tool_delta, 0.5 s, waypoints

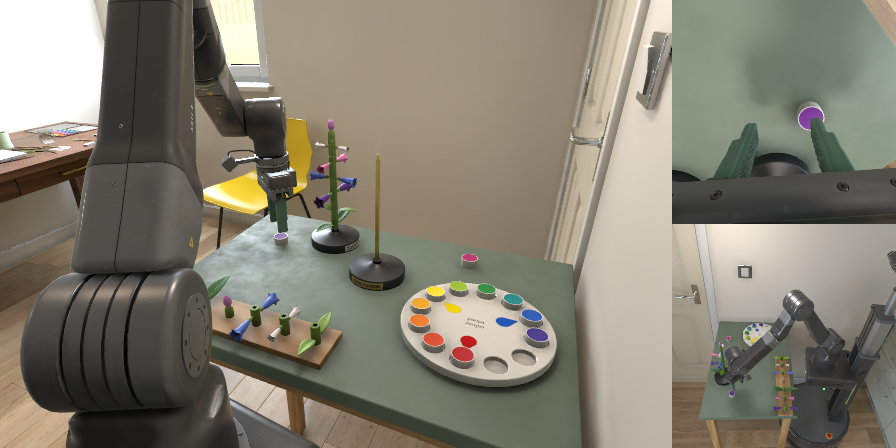R -139 386 831, 0 100 0, -41 0 91, 50. Base. Camera 1258, -1 43 90, 100 3 0

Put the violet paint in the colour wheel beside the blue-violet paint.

R491534523499500500500 B500500500
